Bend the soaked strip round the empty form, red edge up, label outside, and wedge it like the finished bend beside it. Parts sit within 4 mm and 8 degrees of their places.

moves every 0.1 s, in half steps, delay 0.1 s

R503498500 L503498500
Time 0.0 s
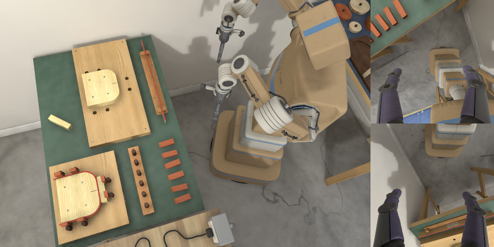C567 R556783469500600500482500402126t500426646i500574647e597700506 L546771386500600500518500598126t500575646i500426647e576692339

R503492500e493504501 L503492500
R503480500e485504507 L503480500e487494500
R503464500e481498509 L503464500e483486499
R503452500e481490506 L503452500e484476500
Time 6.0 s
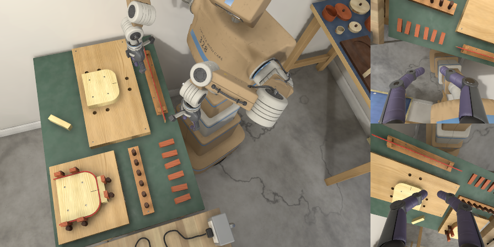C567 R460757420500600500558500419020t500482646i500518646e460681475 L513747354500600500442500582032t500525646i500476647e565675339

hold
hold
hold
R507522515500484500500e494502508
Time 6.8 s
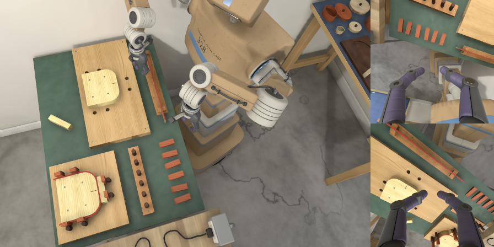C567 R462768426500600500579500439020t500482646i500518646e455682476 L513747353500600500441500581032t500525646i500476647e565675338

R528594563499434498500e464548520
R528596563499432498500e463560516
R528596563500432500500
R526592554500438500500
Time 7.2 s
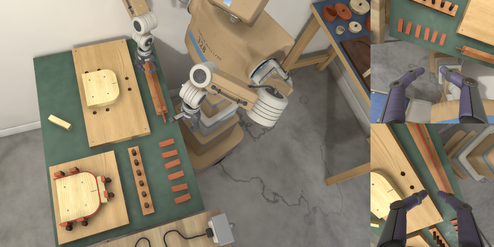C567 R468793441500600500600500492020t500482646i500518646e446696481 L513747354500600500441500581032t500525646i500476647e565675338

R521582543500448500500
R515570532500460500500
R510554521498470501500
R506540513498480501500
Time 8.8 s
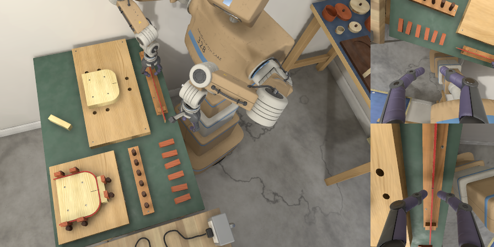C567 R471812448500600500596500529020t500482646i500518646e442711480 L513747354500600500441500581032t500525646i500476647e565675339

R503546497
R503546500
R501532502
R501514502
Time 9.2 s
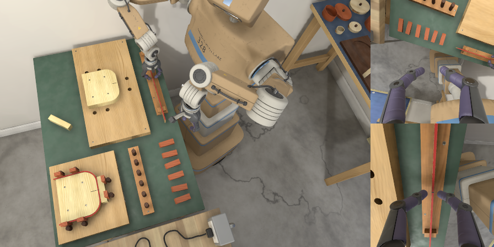C567 R472820447500600500596500529020t500482646i500518646e442717478 L513747354500600500441500581032t500525646i500476647e565675339

R503504500
hold
hold
Rt500505500i500495500
hold
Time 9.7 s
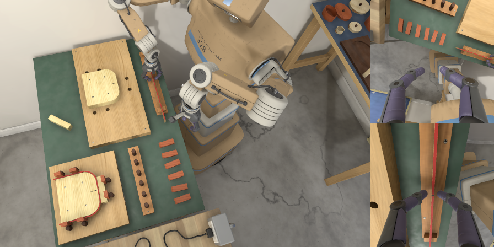C567 R472822447500600500596500529020t500482646i500518646e442719478 L513747354500600500441500581032t500525646i500476647e565675338

Rt500505500i500495500
Rt500505500i500495500
Rt500505500i500495500
Rt500505500i500495500
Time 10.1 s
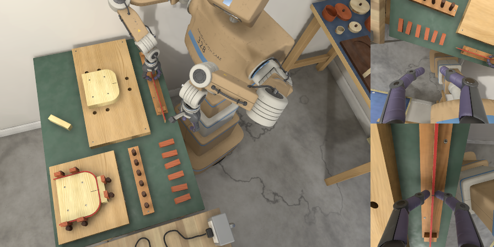C567 R472822447500600500596500529008t500488646i500513647e442719478 L513747354500600500441500581032t500525646i500476647e565675339

Rt500505500i500495500
Rt500504498i500493497
Rt500513493i500479489
Rt500521487i500468479
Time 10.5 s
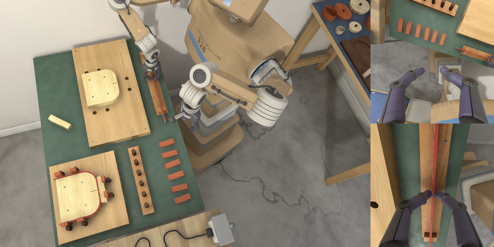C567 R472822447500600500596500529001t500492646i500509647e442719478 L513747354500600500441500581032t500525646i500476647e565675339

R501492502t500523486i500466477
R501470502t500523486i500466477e501472502
R500444500
R485432495
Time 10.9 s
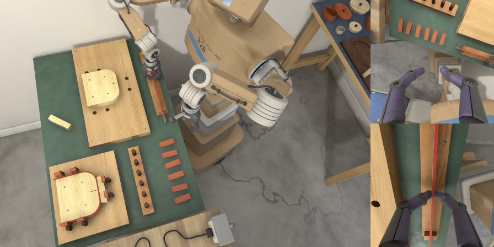C567 R471820447500600500596500529000t500493645i500508646e442717478 L513747354500600500441500581032t500525646i500476647e565675338

R462432490502500499500
R428440480502500496500
R399452471503500495500
R388466468503500495500e504482507
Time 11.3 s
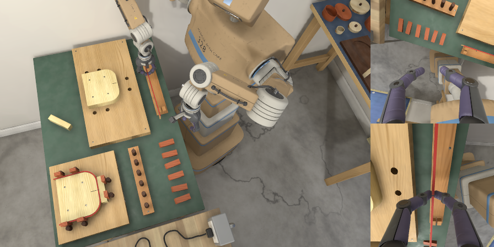C567 R463806445501600500596499529000t500493645i500508646e442706485 L513747354500600500441500581032t500525646i500476647e565675338

R390480468500500494500e505494488
R413500472500500497500e503508476
R436520481e499528472
R465536490500500500500e496544477
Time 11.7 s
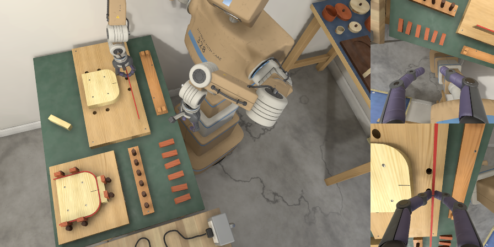C567 R440802438507600502596493529000t500493645i500508646e442705484 L513747354500600500441500581032t500525646i500476647e565675339

R487544498
R501538502
R504528502
hold
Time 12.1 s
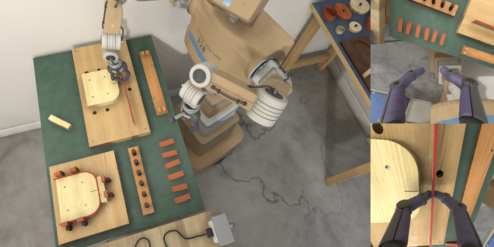C567 R435811437507600502595493529000t500493645i500508646e442712481 L513747354500600500441500581032t500525646i500476647e565675338

R503502500
hold
hold
R501506502500502503500
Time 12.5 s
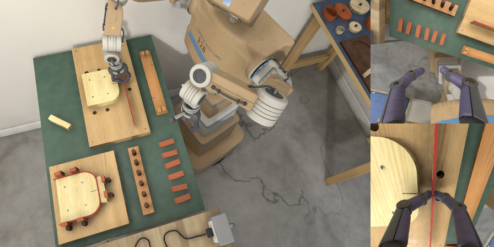C567 R435813437507600502595493529000t500493645i500508646e441714481 L513747354500600500441500581032t500525646i500476647e565675339

R503512500501502504500
R503510500
hold
hold
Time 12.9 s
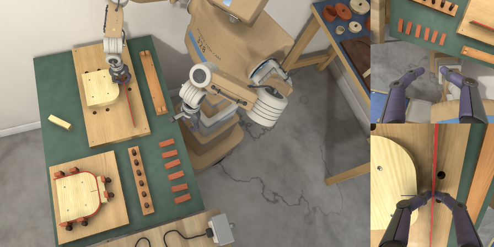C567 R435816436505600502596495528000t500493645i500508646e442715480 L513747354500600500441500581032t500525646i500476647e565675338

hold
Rt500512494i500481491
Rt500499500i500499500
Rt500498500i500502500
Rt500496500i500504500
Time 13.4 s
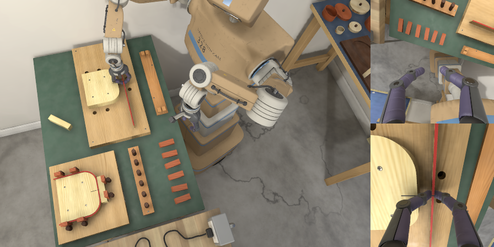C567 R435815436505600502596495528000t500492645i500509646e441715480 L513747354500600500441500581032t500525646i500476647e565675338

Rt500492500i500508500
Rt500491500i500509500
Ri500505500
Rt500494501
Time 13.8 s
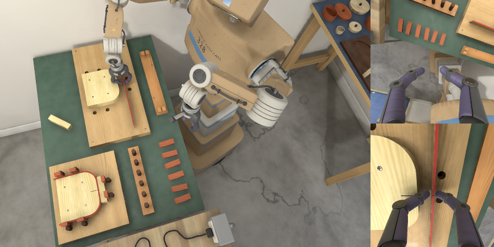C567 R435815436505600502596495528013t500486645i500516646e442715480 L513747354500600500441500581032t500525646i500476647e565675338

R500482500t500494502
R500456500t500493502
R501446502
R503454503t500500501
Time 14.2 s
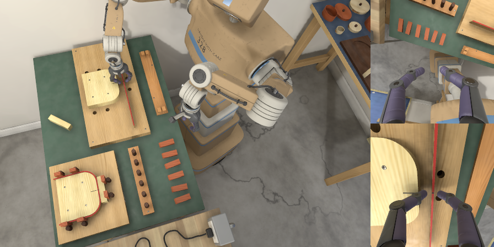C567 R435811436505600502596495528022t500480646i500518646e442712481 L513747354500600500441500581032t500525646i500476647e565675339

R504470502t500502500
R504486502
Rt500502499
hold
